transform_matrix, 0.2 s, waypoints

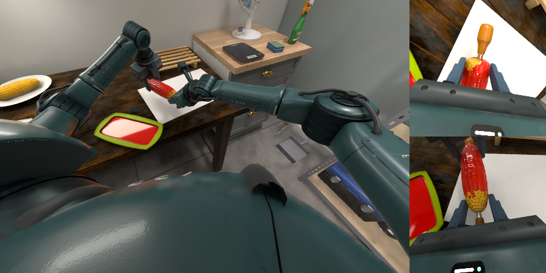R 505 288 82, 33 75 -57, 94 -33 10, 45. L 551 419 86, 21 19 -96, 93 -33 14, 49. Camera 99 24 440, 56 19 -80, 32 -95 0
right matrix: 0.113 0.938 0.327 0.505 0.571 -0.331 0.751 0.288 0.813 0.101 -0.573 0.082; gripper: 0.045
left matrix: 0.292 0.932 0.214 0.551 0.923 -0.333 0.191 0.419 0.250 0.142 -0.958 0.086; gripper: 0.049

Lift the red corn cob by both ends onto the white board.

right matrix: 0.142 0.907 0.396 0.541 0.563 -0.403 0.721 0.274 0.814 0.120 -0.568 0.082; gripper: 0.035
left matrix: 0.355 0.898 0.260 0.598 0.902 -0.402 0.157 0.401 0.245 0.178 -0.953 0.086; gripper: 0.040
